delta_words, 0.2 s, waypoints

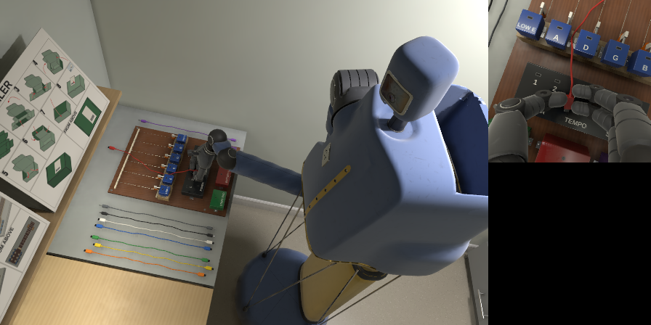R -41 1499 917, -33 94 -4, -10 0 99, 6, tips 0 -15 158, 15 13 160, -15 14 160. Base. Camera 1557, 10 83 55, 99 -12 0

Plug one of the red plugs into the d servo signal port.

R up 7 tipaway 0 close 6t500504498i500496498m500496498 B500500500
